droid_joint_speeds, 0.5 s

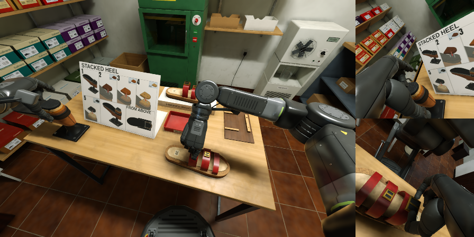R joints 80 30 -81 103 112 -91 -93, 341 -60 104, 11 7 -99, -96 27 -8, 16, tips 17 25 107, 18 66 108, 6 45 63, -10 43 56, -22 42 51. L joints 77 99 -60 136 51 -64 63, 409 410 273, 39 11 -92, -89 -24 -40, 63, tips 15 7 124, 15 -100 126, 7 -43 74, -10 -40 66, -22 -39 59. Torso joints 286. Base. Head 0 46. Camera 94 2 555, 66 0 -75, 0 -100 0

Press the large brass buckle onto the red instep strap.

[-0.03, 0.01, -0.02, -0.01, -0.03, 0.02, 0.02, 1.00, 0.000, 0.000, 0.000, 0.000, 0.000, 0.000, 0.000, 0.000, 0.000, 0.000, 0.000, 0.000, 0.000, 0.000, 0.000, 0.00, 0.00, 0.00, 0.00, 0.00, 0.00, 0.00, 0.34, 0.000, 0.000, 0.000, 0.000, 0.000, 0.000, 0.000, 0.000, 0.000, 0.000, 0.000, 0.000, 0.000, 0.000, 0.000, 0.000, 0.000, 0.000, 0.000, 0.00, 0.00]
